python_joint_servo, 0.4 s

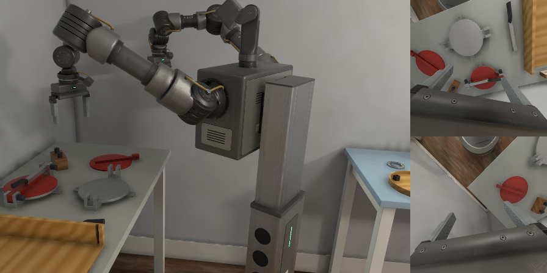R joints 129 7 -124 74 -74 44 151, 590 -143 354, 0 0 -100, 0 100 0, 110. L joints 136 41 -133 99 -75 31 140, 514 382 313, 0 0 -100, 0 100 0, 110. Torso joints 774. Base. Camera -581 1124 688, 55 -77 -33, -81 -59 4
right.servo_j([2.244, 0.125, -2.171, 1.293, -1.298, 0.774, 2.639])
right.gripper.move(0.110)
left.servo_j([2.378, 0.711, -2.323, 1.736, -1.313, 0.547, 2.439])
left.gripper.move(0.110)
torso.move(0.774)
base.move(0.000, 0.000, 0.000)

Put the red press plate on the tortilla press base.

right.servo_j([2.244, 0.130, -2.168, 1.299, -1.297, 0.770, 2.642])
left.servo_j([2.379, 0.708, -2.322, 1.736, -1.314, 0.547, 2.441])
base.move(-0.001, 0.000, 0.213)
